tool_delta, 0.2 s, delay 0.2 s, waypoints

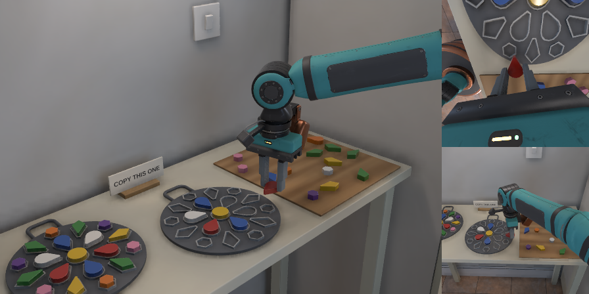R 104 537 969, 0 100 1, -81 0 58, 30. Camera 597, -1 42 91, 100 2 0

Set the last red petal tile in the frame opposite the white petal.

R555520510500501552470
